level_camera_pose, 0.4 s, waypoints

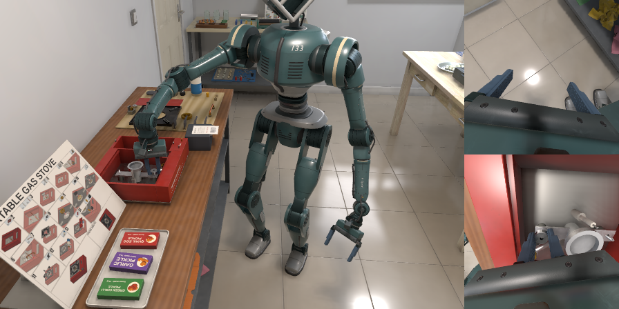R -300 755 1091, 1 100 1, -98 1 -19, 24. L 443 1149 1056, -42 84 -34, -60 2 80, 110. Base. Camera 1618, 0 53 85, 100 1 0
R425689523501600501402501481024 L611787514458584466440502580110 B500500500

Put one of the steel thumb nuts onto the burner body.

R425689522501600501402501482039 L611787514459584466440502580110
